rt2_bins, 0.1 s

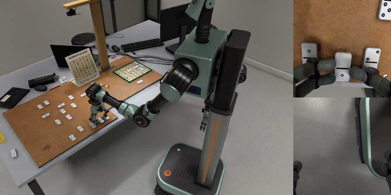R 3 -309 447, 0 0 -100, 9 100 0, 126, tips 0 -75 146, 12 74 147, -12 74 147. L 550 261 768, 0 -1 -100, -32 -95 1, 18, tips 0 18 129, 12 -16 130, -12 -16 130. Base. Camera -184 1028 1793, 36 -68 -64, -89 -45 -3

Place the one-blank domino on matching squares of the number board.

0 128 128 128 128 128 128 0 128 128 128 128 128 128 128 128 128 128 114 133 125 127 147 249 128 128 128 128 128 128 128 128 128 128 128 128
